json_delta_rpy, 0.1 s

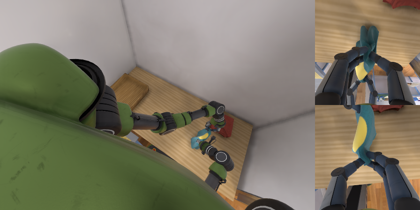R 350 -188 206, 38 -4 -92, -3 -100 3, 0, tips 0 -11 143, 12 5 146, -12 2 146. L 476 -190 206, -21 -2 -98, -1 -100 2, 0, tips 0 9 144, 12 -7 146, -12 -8 146. Base. Camera 86 32 1022, 38 25 -89, 55 -84 0

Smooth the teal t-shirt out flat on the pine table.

{"right": {"position": {"x": -1.1, "y": 10.2, "z": -5.8}, "rotation": {"roll": -0.8, "pitch": 0.3, "yaw": -0.5}}, "left": {"position": {"x": 0.9, "y": 9.5, "z": -5.7}, "rotation": {"roll": -1.1, "pitch": 0.0, "yaw": -0.1}}}
